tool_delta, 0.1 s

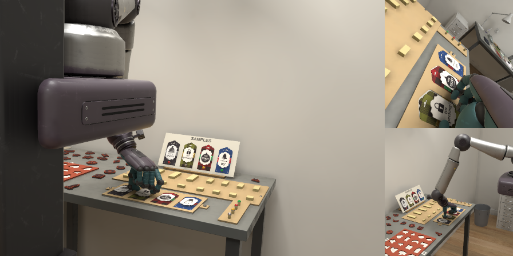R -120 345 974, 2 99 -13, 87 -8 -49, 25, tips 19 19 106, 17 74 108, 6 43 74, -10 41 66, -22 39 60. Base. Camera 348, 1 15 99, 100 -6 0

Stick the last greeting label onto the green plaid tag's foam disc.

R500500504505499499500t499500500i500500500m500500499l501500499 B500500500
